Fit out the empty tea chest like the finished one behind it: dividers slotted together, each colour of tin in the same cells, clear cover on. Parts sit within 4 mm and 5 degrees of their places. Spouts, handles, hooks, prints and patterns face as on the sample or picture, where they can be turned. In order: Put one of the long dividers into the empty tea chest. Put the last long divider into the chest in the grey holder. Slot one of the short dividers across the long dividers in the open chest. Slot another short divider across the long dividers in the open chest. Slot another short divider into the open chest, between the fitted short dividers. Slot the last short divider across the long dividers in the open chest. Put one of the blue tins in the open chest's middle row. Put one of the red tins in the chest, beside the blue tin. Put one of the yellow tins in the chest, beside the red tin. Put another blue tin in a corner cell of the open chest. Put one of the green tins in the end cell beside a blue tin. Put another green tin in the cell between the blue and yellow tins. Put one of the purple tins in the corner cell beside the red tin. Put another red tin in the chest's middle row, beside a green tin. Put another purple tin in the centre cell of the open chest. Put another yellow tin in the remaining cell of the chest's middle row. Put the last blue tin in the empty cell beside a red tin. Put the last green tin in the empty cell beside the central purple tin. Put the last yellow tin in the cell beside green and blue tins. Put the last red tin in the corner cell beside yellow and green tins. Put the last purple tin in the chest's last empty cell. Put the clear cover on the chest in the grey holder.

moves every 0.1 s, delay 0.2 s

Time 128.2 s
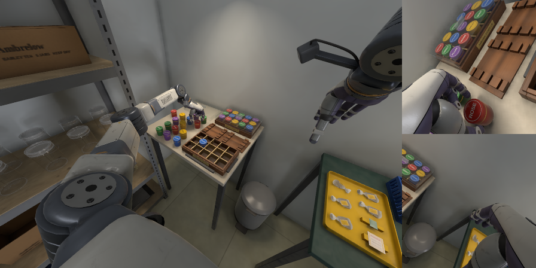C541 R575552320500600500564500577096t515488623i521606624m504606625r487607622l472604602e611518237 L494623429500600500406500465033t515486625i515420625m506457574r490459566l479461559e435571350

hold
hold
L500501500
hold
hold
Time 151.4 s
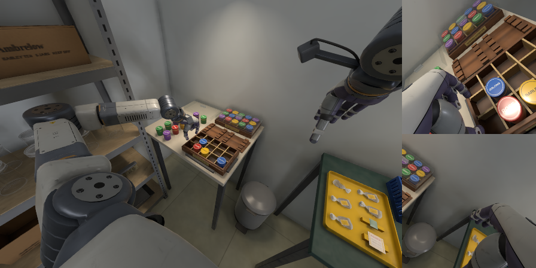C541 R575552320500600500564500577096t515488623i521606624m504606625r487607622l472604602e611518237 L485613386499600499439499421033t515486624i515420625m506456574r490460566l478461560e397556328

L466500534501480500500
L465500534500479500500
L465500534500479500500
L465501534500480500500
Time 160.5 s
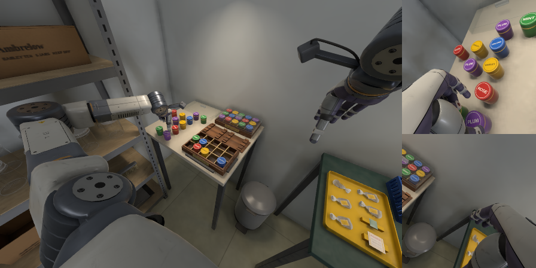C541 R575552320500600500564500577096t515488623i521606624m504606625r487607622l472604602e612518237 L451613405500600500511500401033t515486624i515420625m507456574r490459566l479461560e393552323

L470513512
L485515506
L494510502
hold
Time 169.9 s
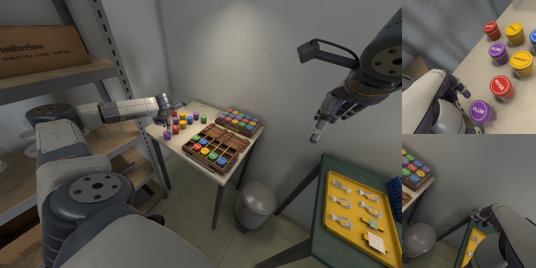C541 R575552320500600500564500577096t515488623i521606624m504606625r487607622l472604602e612518237 L450617401500600500555500417033t515486624i515420625m506457574r490460566l478461560e398557329

hold
hold
L500507500
L500513501
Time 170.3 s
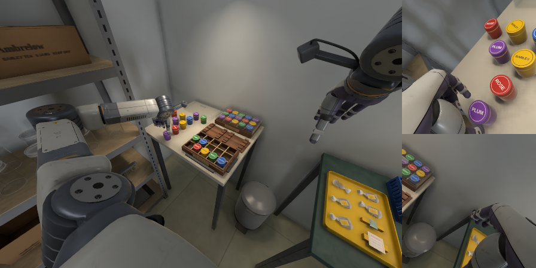C541 R575552320500600500564500577096t515488623i521606624m504606625r487607622l472604602e612518237 L450618401500600500555500417033t515486624i515420625m506457574r490460566l478461560e398557330

L500517501
L501514500
L501509499
hold
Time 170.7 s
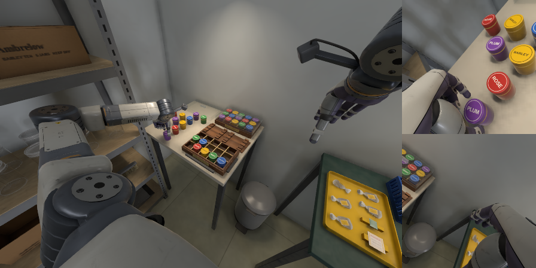C541 R575552320500600500564500577096t515488623i521606624m504606625r487607622l472604602e612518237 L450623401500600500555500417033t515486624i515420625m506457574r490460566l478461560e399558330

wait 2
Lt500495500i500505500
hold
Lt500495500i500505500
Lt500496500i500505500
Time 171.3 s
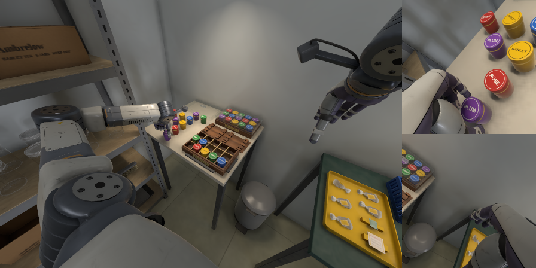C541 R575552320500600500564500577096t515488623i521606624m504606625r487607622l472604602e611518237 L450624401500600500555500417030t515484624i515423625m506457574r490460566l478461560e399558330

Lt500496500i500505500
Lt500496500i500502500
Lt500497499i500503499
Lt501493499i501507499m500500498r500500498l501499498
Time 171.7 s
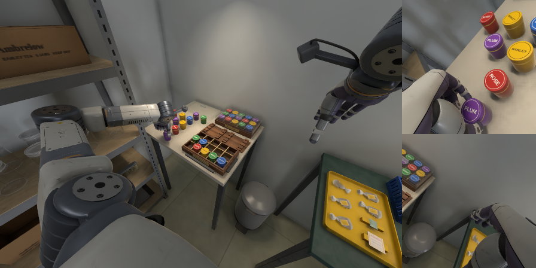C541 R575552320500600500564500577096t515488623i521606624m504606625r487607622l472604602e612518237 L450624401500600500555500417024t515480625i515427626m506457574r490460566l478461560e399558330

Lt500489498i501512498m500500497r500500497
Li501511498m500500497l501499497
L500492500t500488498i501512498m500500497r500500497
L500478500t501488498m500500497r500500497l501500498
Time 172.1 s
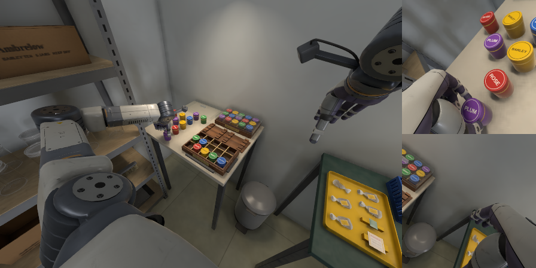C541 R575552320500600500564500577096t515488623i521606624m504606625r487607622l472604602e612518237 L450624401500600500555500417022t515480624i515428625m507457571r490460564l479460557e399558330

L503463499500501500500m500500497l500500498
L507453496500503500500m500500497r500500497l500500498
L518458488500507500500
L534475478500513500500m500500497r500499497l500499498
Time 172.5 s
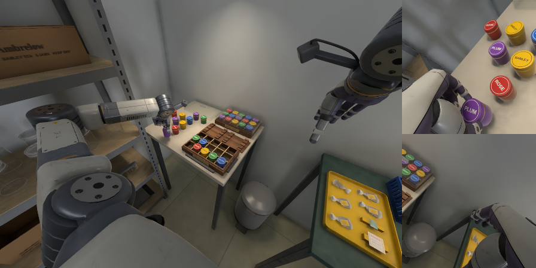C541 R575552320500600500564500577096t515488623i521606624m504606625r487607622l472604602e612518237 L451612400500600500554500416022t515480624i515428625m507456568r490460561l479460555e398556329

L546493471500517500500
L551501468500519500500m500500497r500499498l500499498
L551502468500519500500
L550502469500519500500m500499498r500499498l500499498e514507514
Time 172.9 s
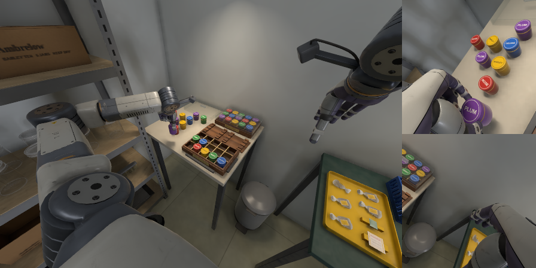C541 R575552320500600500564500577096t515488623i521606624m504606625r487607622l472604602e611518237 L467606390500600500536500407022t515480624i515428625m507456565r490459558l478459553e400557331

L543504473499517500500e515505514
L532508480499513500500
L518510488499507499500
L508507495500503499500
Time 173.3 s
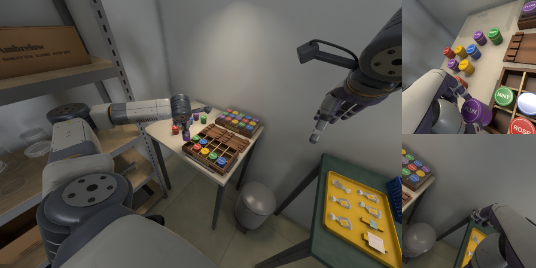C541 R575552320500600500564500577096t515488623i521606624m504606625r487607622l472604602e611518238 L484607380500600500514500401023t515480624i515428625m507455563r490458556l478458551e406560336

hold
hold
hold
L500508501
L500517502500499501500
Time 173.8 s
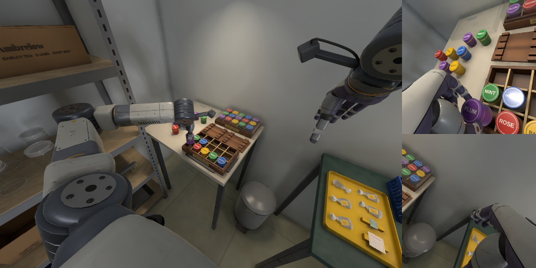C541 R575552320500600500564500577096t515488623i521606624m504606625r487607622l472604602e612518237 L486609378500600500511500401023t515480624i515428625m507455563r490458556l478458551e406560337

L499521501
L500520501
L500521500
L500522500
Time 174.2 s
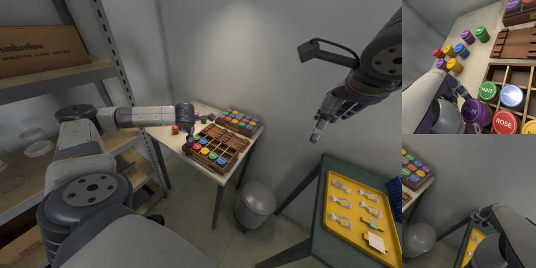C541 R575552320500600500564500577096t515488623i521606624m504606625r487607622l472604602e611518237 L486615379499600500512500401023t515480624i515428625m507455563r490458556l478458551e407562337

L500515500
hold
L500501500
hold
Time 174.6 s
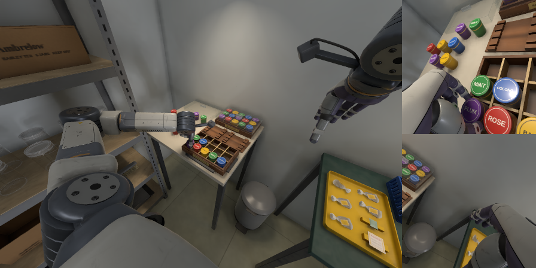C541 R575552320500600500564500577096t515488623i521606624m504606625r487607622l472604602e611518237 L486622379499600500512500401023t515480624i515428625m507455563r490458556l478458551e407563337

hold
Lt501494499i501506499
Lt500499500i500500501
Lt500502500i500498500
Lt500504500i500496500
Lt500507500i500493499m500501503r500501502l500501501
Lm500501506r500502506l501503503
Lt500503500m500500507r500500505l500501504
Li500499500m500500506r500501503l500501503
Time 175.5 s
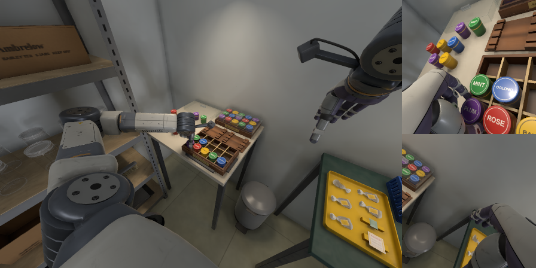C541 R575552320500600500564500577096t515488623i521606624m504606625r487607622l472604602e611518237 L486622379499600500512500401031t515485624i515422625m507456564r490459557l478459551e407563337

L500493500m500500505r500500502l500499504
L500481500m500500504r500500502l501501504
L494475508500502500500r500500502l501501504
L483478522500505500500r500500502
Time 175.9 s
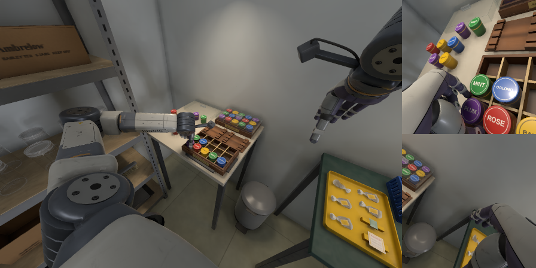C541 R575552320500600500564500577096t515488623i521606624m504606625r487607622l472604602e611518237 L486620379499600500512500401034t515487624i515420625m507457572r490460562l478460556e407563337

L473487535500507500500r500500502
L469494542500508499500r500500502
L467499544500509499500r500500502
L467500545500510500500
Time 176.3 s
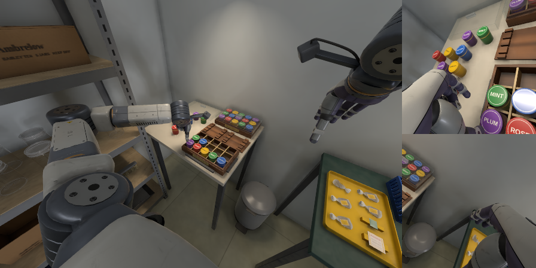C541 R575552320500600500564500577096t515488623i521606624m504606625r487607622l472604602e611518238 L479613388499600500505500400034t515487624i515420625m507456574r490460565l479461559e401559333

L468500544500510500500
L469501542501509500500
L474506534501507499500
L483513522501505500500
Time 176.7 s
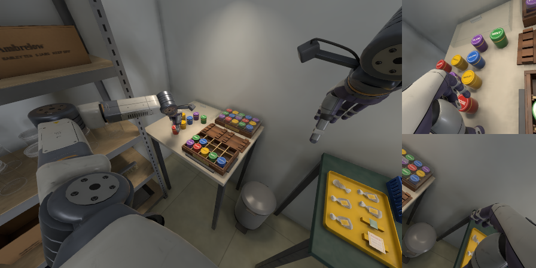C541 R575552320500600500564500577096t515488623i521606624m504606625r487607622l472604602e611518237 L466613405500600499492499400034t515487624i515420625m507456574r490460566l479461559e398557330

L492515511
hold
L500503500500500500500
L500500499
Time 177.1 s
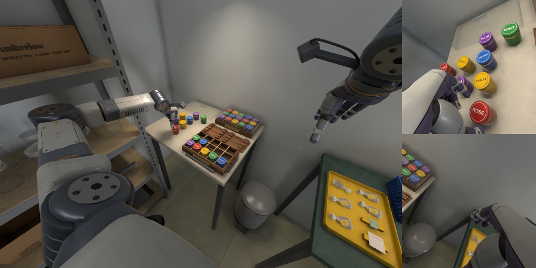C541 R575552320500600500564500577096t515488623i521606624m504606625r487607622l472604602e612518237 L460617414500600500486500401034t515487624i515420625m507456574r490460566l479461559e399557330

hold
hold
hold
L501507500500499500500
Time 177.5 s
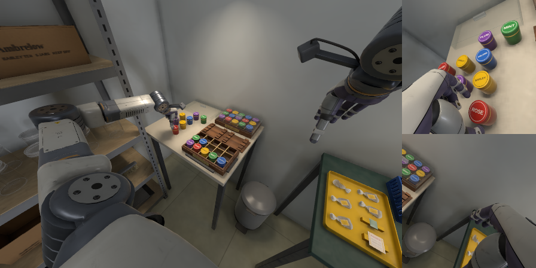C541 R575552320500600500564500577096t515488623i521606624m504606625r487607622l472604602e611518237 L460618413500600500486500401034t515487624i515420625m507456574r490460566l479461559e399557330

L501513501
L500516501500498500500
L500514501
L500509499
L500504499
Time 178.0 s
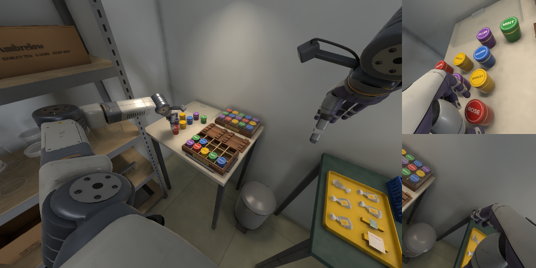C541 R575552320500600500564500577096t515488623i521606624m504606625r487607622l472604602e611518237 L460621414500600500488500401034t515487624i515420625m507456574r490460566l479461559e400558331

L500500500
hold
hold
Lt500495500i500505500
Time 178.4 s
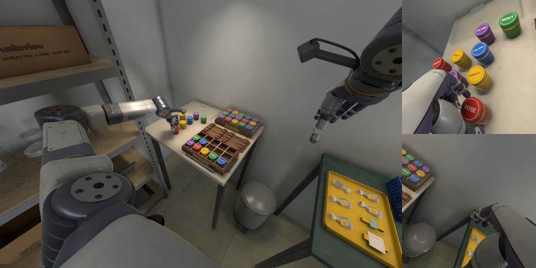C541 R575552320500600500564500577096t515488623i521606624m504606625r487607622l472604602e611518237 L460624414500600500488500401034t515487624i515420625m507456574r490460566l479461559e400559331

hold
Lt500495500i500505500
Lt500496500i500505500
Lt500496500i500505500
Lt500496500i500505500
Lt500498500i500502500
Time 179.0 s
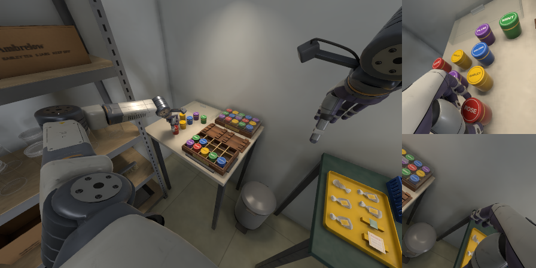C541 R575552320500600500564500577096t515488623i521606624m504606625r487607622l472604602e611518237 L460624414500600500488500401025t515481624i515426625m507456574r490460566l479461559e400559331

Lt501494499i501506499m500500499r500500498l500500499
Lt501489498i502510498m500500497r500500497l501500497
Lt501489498i502511498
L500492500t501488498i501513498m500500497r500500497l501499497
L500478500m500500497r500500497l501500497
L502463498m500500497
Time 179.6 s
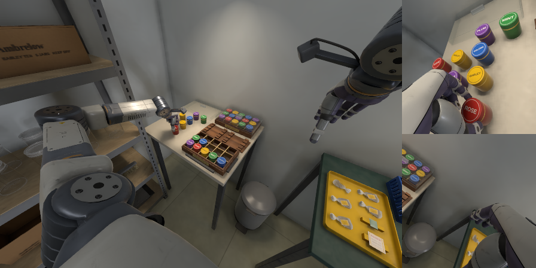C541 R575552320500600500564500577096t515488623i521606624m504606625r487607622l472604602e611518237 L460624414500600500488500401022t515479624i516428625m507456571r490460563l479461557e400558331

L507453494500499500500i501512497m500500497r500500497l500500498
L518458486500498500500
L533475475500497500500m500500497r500499497l500499498
L543492466499496500500
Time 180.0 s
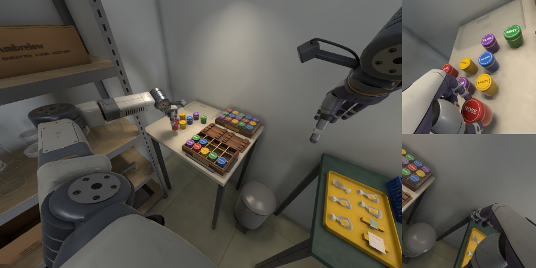C541 R575552320500600500564500577096t515488623i521606624m504606625r487607622l472604602e612518237 L462609412500600500489500401022t515480625i515429626m507456567r491460560l479461554e399557330

L548500463499495500500m500500497
L547501463500495500500m500499498r499499498l500499499e520507518
L548502463500495500500
L548500463500495500500
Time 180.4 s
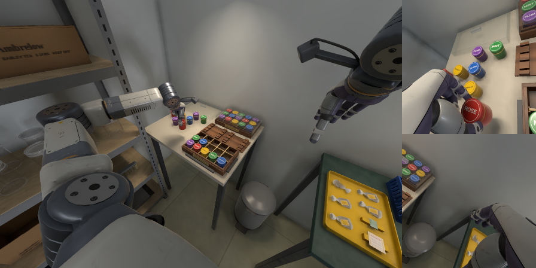C541 R575552320500600500564500577096t515488623i521606624m504606625r487607622l472604602e611518237 L478605399500600500495500400022t515480625i515429625m507456564r491459558l479460552e404560335

L548501462499495500500t500488498m500500499r500498499l500499499
L548501462500495500500
L547501463500495500500
L547501463500495500500e551511522
